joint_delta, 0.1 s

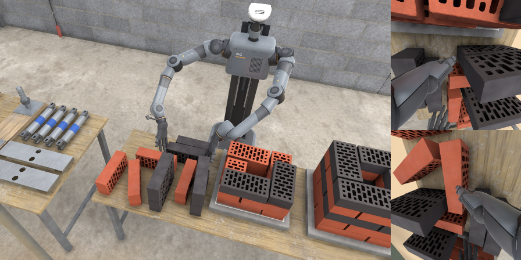R joints 30 67 -56 61 -36 35 -97, 671 -378 206, 70 71 -10, 4 -18 -98, 29, tips 58 103 74, 34 144 95, 6 153 101, -24 158 73. L joints 74 13 -96 42 -75 20 -14, 692 -167 196, 64 -75 -18, 12 -14 98, 28, tips 58 -103 74, 33 -143 97, 6 -153 101, -24 -159 72. Torso joints 636. Base. Camera 1698 -10 1455, -68 -13 -72, -24 97 5

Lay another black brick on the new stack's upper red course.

R489489520521532499522499t500500500i500497504m500500499r503474535 L498497510512508467545501t500500500i500501500r503525535 T501 B500500500
